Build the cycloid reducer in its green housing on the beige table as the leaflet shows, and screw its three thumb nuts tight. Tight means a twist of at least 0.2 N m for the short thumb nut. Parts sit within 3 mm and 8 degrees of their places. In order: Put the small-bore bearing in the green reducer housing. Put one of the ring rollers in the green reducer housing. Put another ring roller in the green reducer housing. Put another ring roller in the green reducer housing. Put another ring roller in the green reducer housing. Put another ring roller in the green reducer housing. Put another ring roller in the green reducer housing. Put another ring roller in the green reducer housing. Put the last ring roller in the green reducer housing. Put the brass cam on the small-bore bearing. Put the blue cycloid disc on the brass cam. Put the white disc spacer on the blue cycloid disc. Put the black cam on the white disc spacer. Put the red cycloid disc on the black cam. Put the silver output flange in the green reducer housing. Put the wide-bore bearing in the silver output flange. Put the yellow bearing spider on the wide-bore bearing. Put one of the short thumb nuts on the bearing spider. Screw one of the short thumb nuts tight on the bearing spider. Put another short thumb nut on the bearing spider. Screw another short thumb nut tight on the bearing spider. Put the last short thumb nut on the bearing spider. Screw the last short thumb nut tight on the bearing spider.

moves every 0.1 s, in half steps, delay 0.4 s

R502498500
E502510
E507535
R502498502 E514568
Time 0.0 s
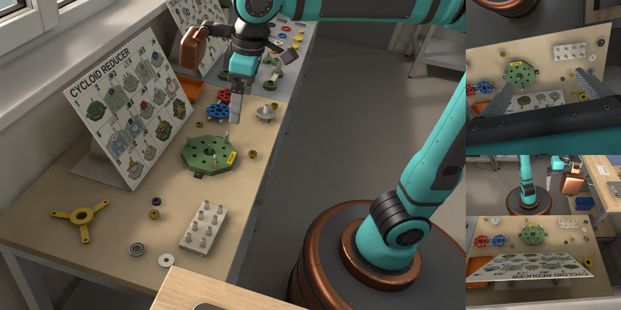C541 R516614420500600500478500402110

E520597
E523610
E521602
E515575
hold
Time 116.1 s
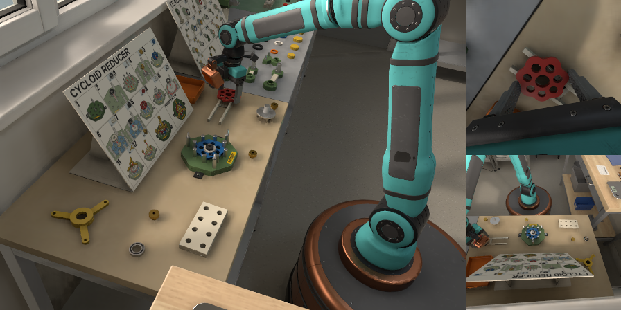C541 R514683543500600500563500422086

R479446359499560502500
R477448350499576502500
R477452345498588499500
R475458343498594499500
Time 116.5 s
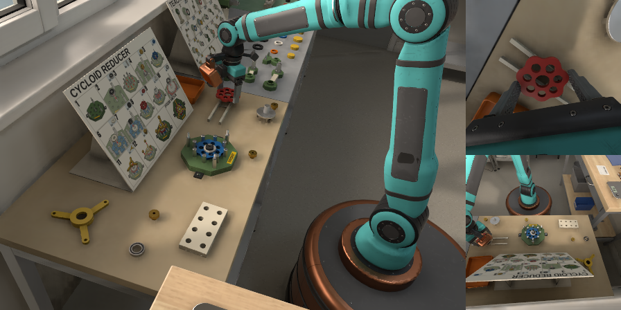C541 R513678534500600500557500418086

R476464340498598500500
R475472341500596500500
R475476339500592502500
R476490344498582500500
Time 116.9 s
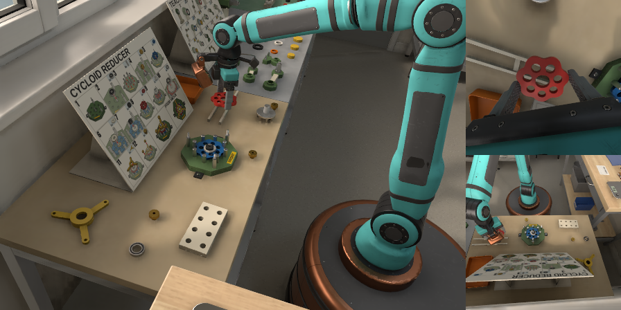C541 R509670512500600500523500403086

R478504352498568501500
R482524372498550501500
R486538400498534501500
R492546433498520501500
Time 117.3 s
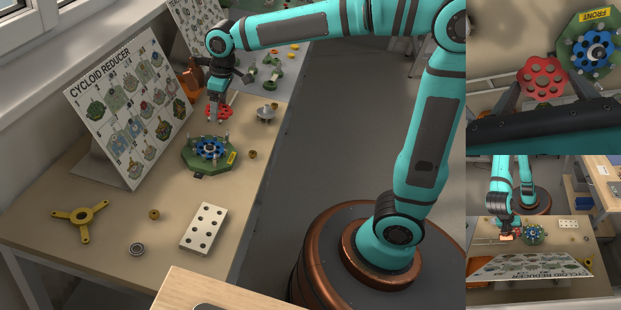C541 R505665486500600501470501405086

R496544464
R498532484
hold
hold
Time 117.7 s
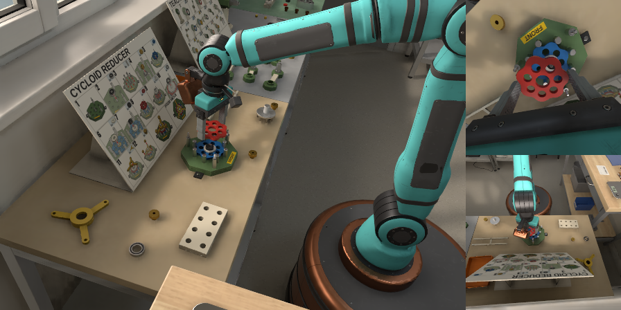C541 R501667465500600501441500419086

hold
hold
hold
hold
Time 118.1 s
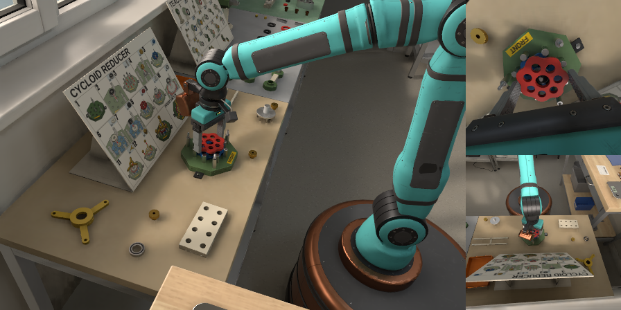C541 R500673460500600500437500422086

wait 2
R503498500
R503500503500502500500
hold
R503500503
R503502500
R502506499
R502508499
R502510499
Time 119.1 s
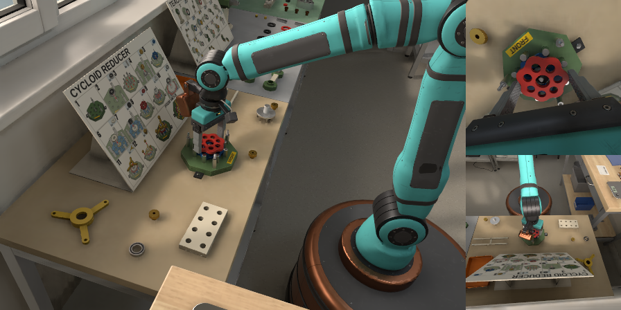C541 R501674460500600500437500422086

R503510500
R503512500
hold
R500504500
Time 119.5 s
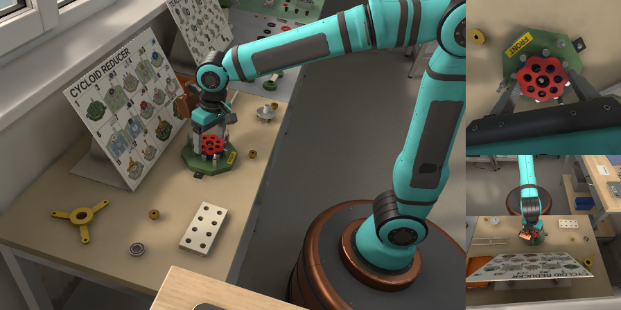C541 R501675460500600500437500423086

hold
hold
hold
hold
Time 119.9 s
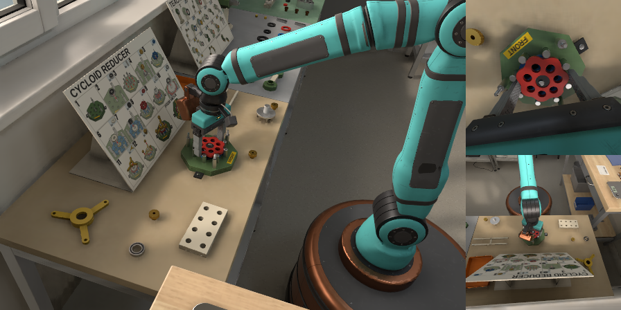C541 R501677460500600500437500422086

R503498500500500500510
R503498500500500500505
hold
hold
R502490499
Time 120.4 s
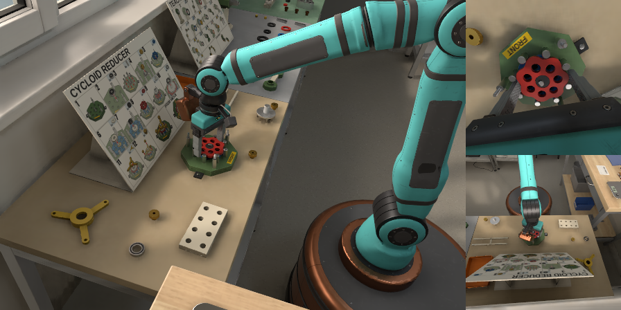C541 R501677460500600500437500422086

R503466500
R506438508
R520412525
R538404547500500500460
R558414571500500500460
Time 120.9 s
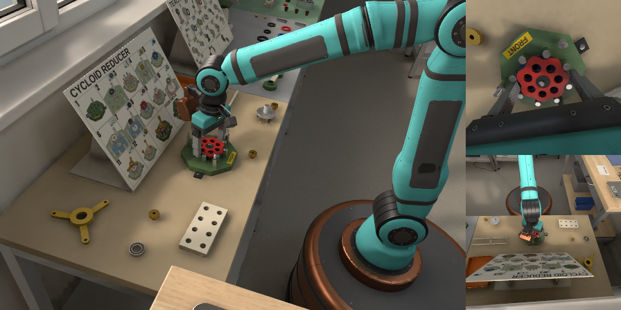C541 R501677460500600500437500422091

R573438590500500500460
R583464602
R589484606
R591500609
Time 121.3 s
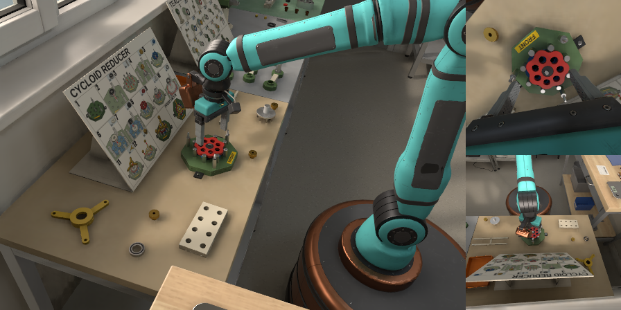C541 R503666464500600500437500423090

R590510610
R590520610
R589526608
R589532608
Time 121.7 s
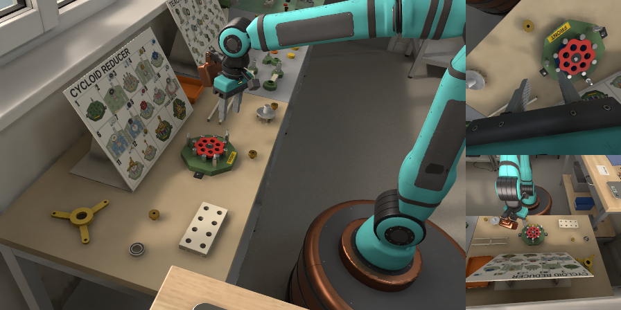C541 R515658479499600499437499423050

R585536604
R578538596
R569538581
R553534562
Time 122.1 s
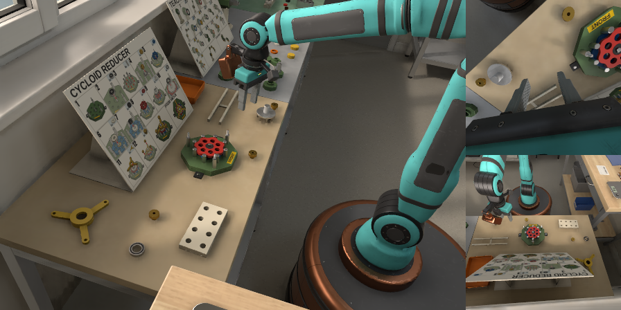C541 R529661496499600499437499423050

R538528544
R522518523
hold
hold
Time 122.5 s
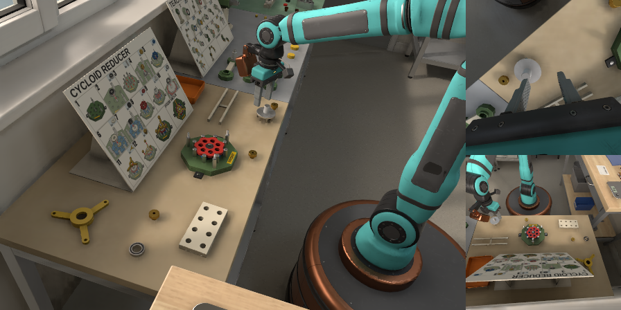C541 R542667512499600499437499423050

hold
hold
hold
hold
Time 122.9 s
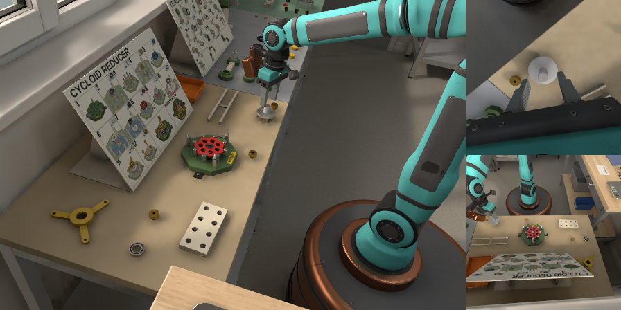C541 R547670518500600499437499423050

R500496497
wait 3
R502514499
R502530499
R502540499
R502534499
R502522499
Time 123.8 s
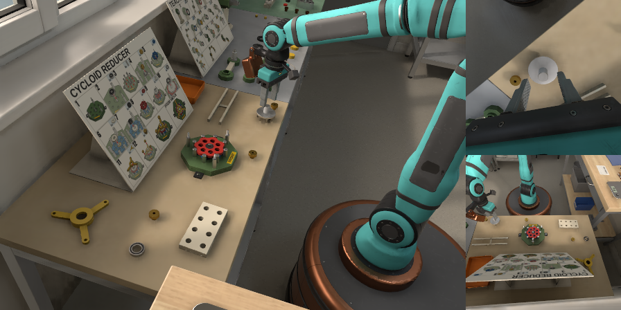C541 R547670518500600500437500423050

hold
hold
R502498499500500500460
R502498499500500500460
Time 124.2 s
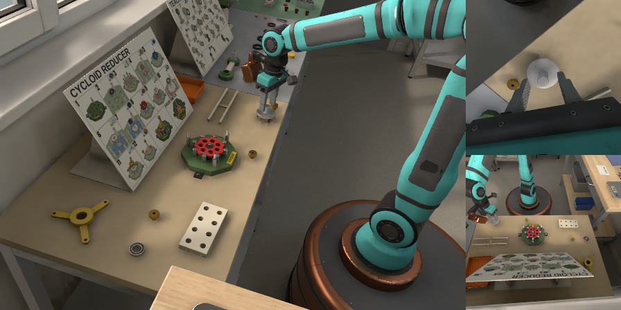C541 R547676518500600500437500423050

R502498499500500500460
R500498497501500502477
hold
hold
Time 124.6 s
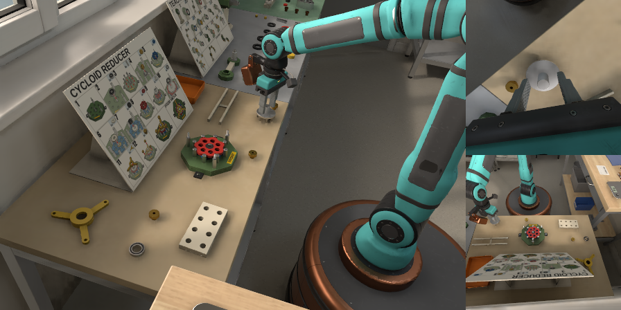C541 R547677518500600500437500423044

R502498499500500500500
hold
hold
R495482491
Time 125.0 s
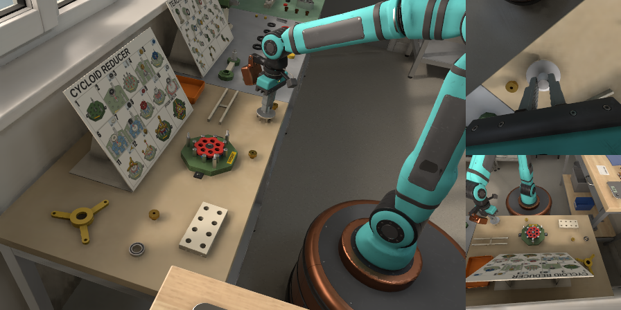C541 R547677518500600500437500423019

R485466479
R466450455
R451442434500498500500
R436440415500496500500
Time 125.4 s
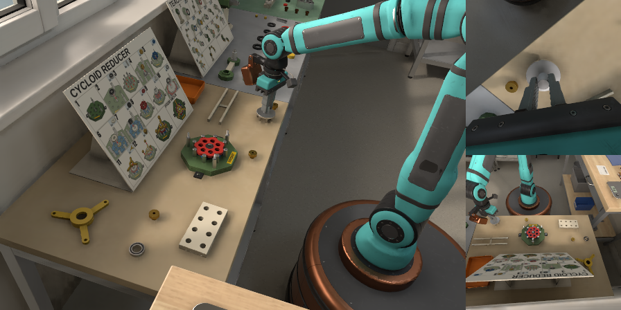C541 R547677518500600500437500423019

R427440404500496500500
R422444399500496500500
R420450395498494501500
R417454395498494501500
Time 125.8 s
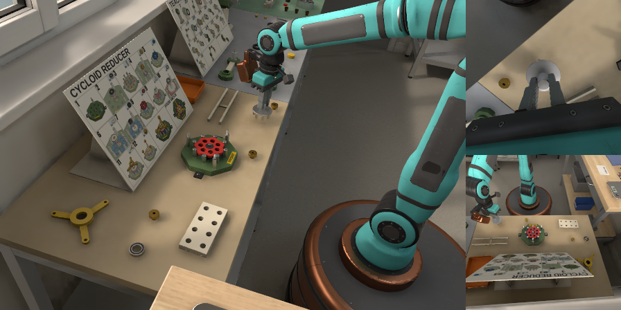C541 R542671513500600500437500422019

R417460392498494501500
R415464391498494501500
R416472390498494501500
R415484391498494501500
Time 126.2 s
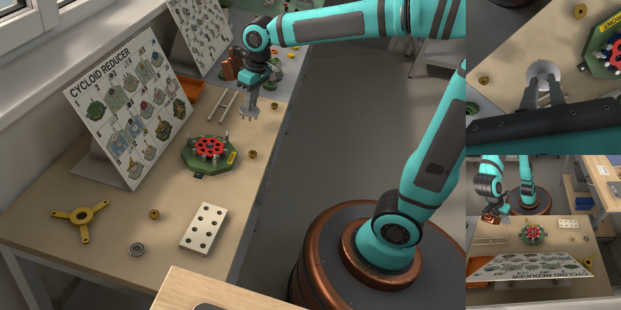C541 R530663497500600501439501421019

R418498392498494501500
R428518404
R441536422
R461546449
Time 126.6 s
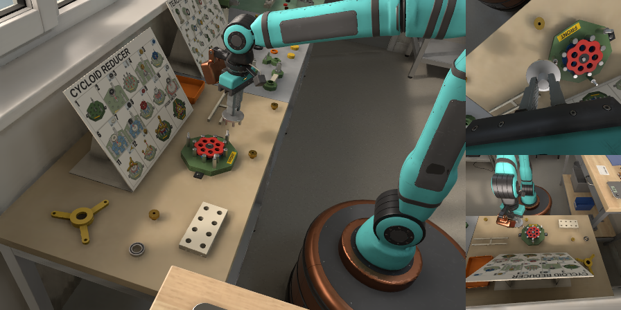C541 R515657478500600501442501418019

R478546471
R492532488
hold
hold
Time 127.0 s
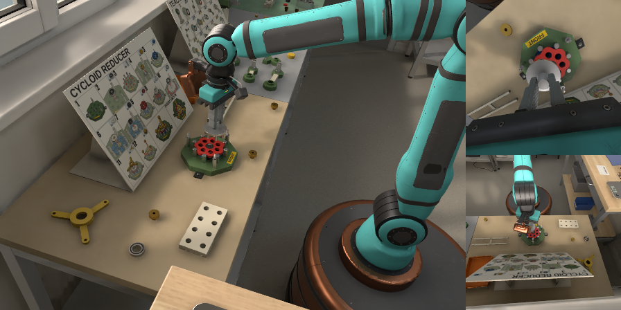C541 R503660463500600500444500417019

hold
hold
hold
hold
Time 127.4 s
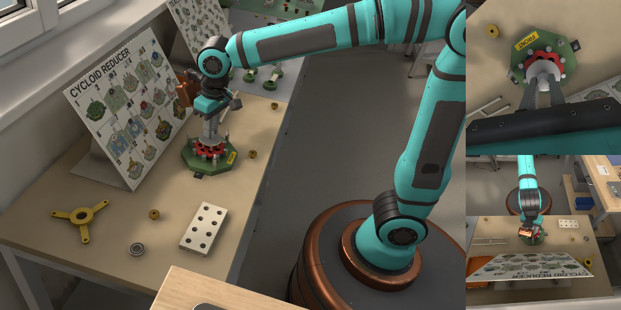C541 R501665461500600500444500417019

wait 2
R503498501
hold
R504502502
R503506501
R503508501
R500510500
R500510500
R502512499
R503512501
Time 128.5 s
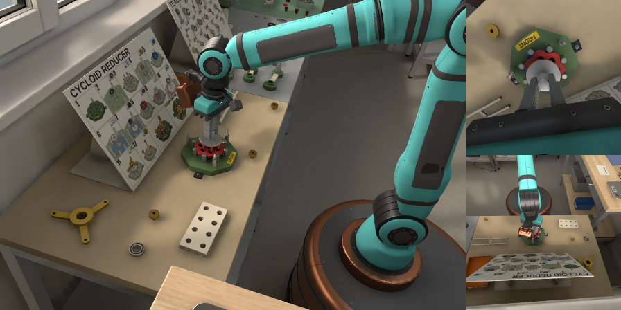C541 R501666461500600500444500417019

R503512501
R503510501
R502510499
R502508499
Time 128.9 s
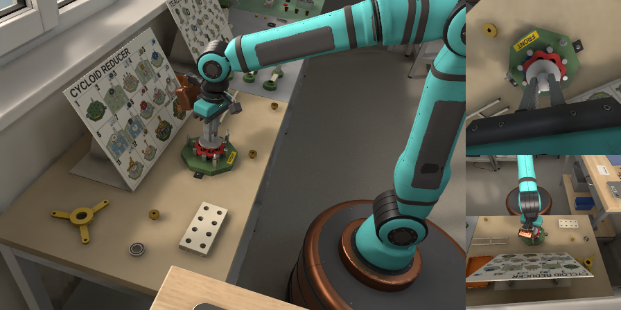C541 R501668461500600500444500417019

hold
hold
hold
R500498500500498500511
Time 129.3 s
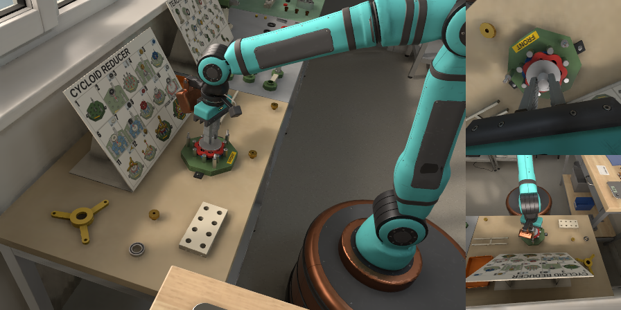C541 R501671461500600500444500417019

hold
hold
hold
R501484497500500500520
R499460491
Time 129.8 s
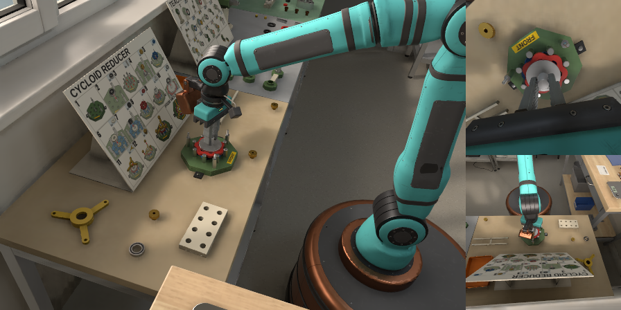C541 R501671461500600500444500417024

R490438471
R476426439
R462436407
R453456382
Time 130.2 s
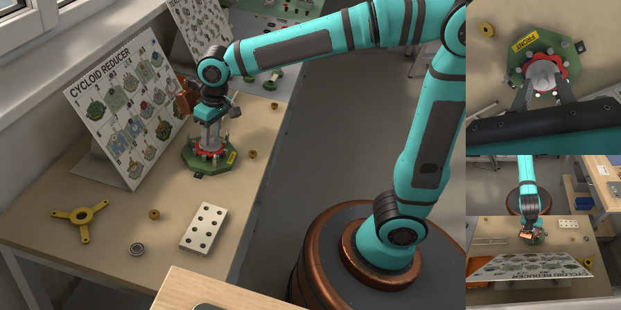C541 R501671461500600500445500417050

R447480370
R446500365
R445514363
R445524363
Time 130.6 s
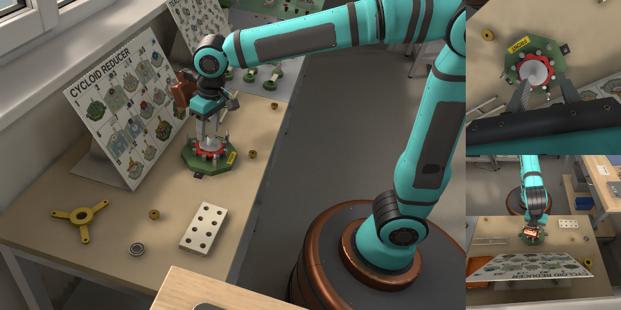C541 R498661453500600500445500417050

R444530365
R445536366
R446540368
R449546368
